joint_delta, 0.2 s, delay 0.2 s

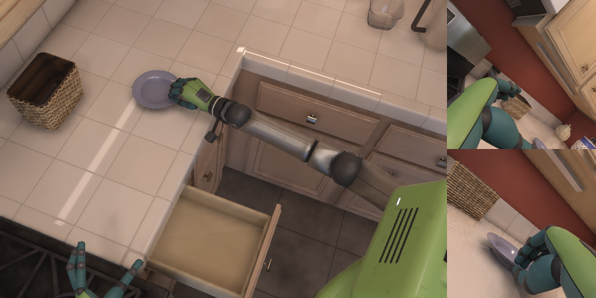R joints 50 9 -46 52 24 -4 14, 804 -7 946, 66 34 -68, 60 31 74, 0, tips 16 40 121, 20 55 122, 5 56 125, -12 58 120, -27 57 109. L joints -28 13 40 138 88 -29 32, 391 349 1129, 72 -70 4, -67 -70 -25, 96, tips 15 12 123, 21 -106 124, 4 -106 125, -13 -107 122, -28 -104 102. Camera 86 318 1974, 41 -30 -86, -52 -85 5

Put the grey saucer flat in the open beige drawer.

R493510521548491468498499t504530484i500485495m500484493r500497499l500497500
